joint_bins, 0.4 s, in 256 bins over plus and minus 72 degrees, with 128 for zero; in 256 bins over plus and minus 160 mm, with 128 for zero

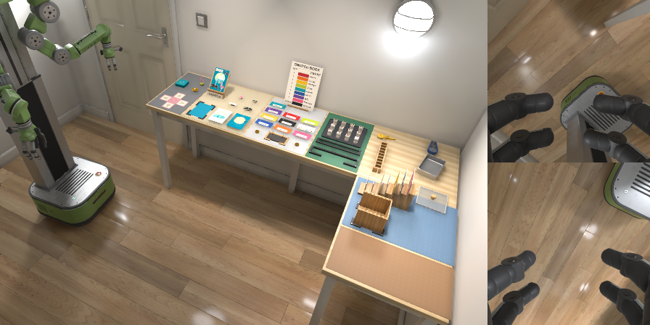R joints 30 -31 87 49 132 131 -13, 406 -383 166, 0 0 -100, -43 90 0, 64, tips 18 -40 147, 18 40 146, -18 40 146, -18 -39 147. L joints 69 -45 73 78 51 -136 115, 184 475 137, 0 0 -100, 69 -73 0, 34, tips 18 28 130, 18 -21 131, -18 -21 131, -18 22 131. Torso joints 798. Base. Camera 1759 -1228 1301, -25 69 -68, 93 37 3

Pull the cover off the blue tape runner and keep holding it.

128 128 128 128 128 128 128 129 128 128 128 128 128 128 128 128 128 128 128 128 128 128 128 128 128 128 128 36 128 123 128 128 133 128 128 133 128 128 123 128 128 155 114 131
